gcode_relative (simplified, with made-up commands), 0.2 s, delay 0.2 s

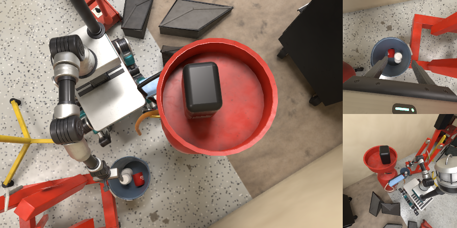R 574 -214 464, 28 -11 -95, -36 -93 0, 86. Camera 624 166 1963, -14 7 -99, 51 86 -1

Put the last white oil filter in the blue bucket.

M2
